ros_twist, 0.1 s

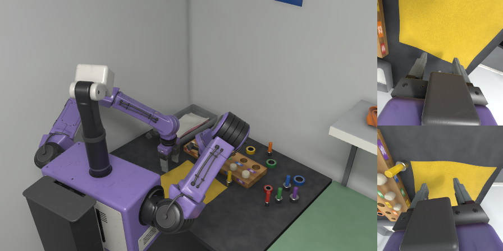R 462 -134 71, 3 2 -100, -100 3 -3, 64. L 474 50 72, 3 2 -100, -100 3 -3, 64. Base. Camera -561 -700 1159, 69 44 -57, 52 -85 -2

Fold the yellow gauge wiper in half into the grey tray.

right_twist: {linear: {x: -0.058, y: 0.009, z: -0.015}, angular: {x: -0.04, y: 0.06, z: -0.36}}
right_gripper: {position: 0.064}
left_twist: {linear: {x: 0.000, y: -0.003, z: -0.016}, angular: {x: -0.05, y: 0.02, z: -0.37}}
left_gripper: {position: 0.064}
cmd_vel: {linear: {x: 0.000, y: 0.000}, angular: {z: 0.00}}
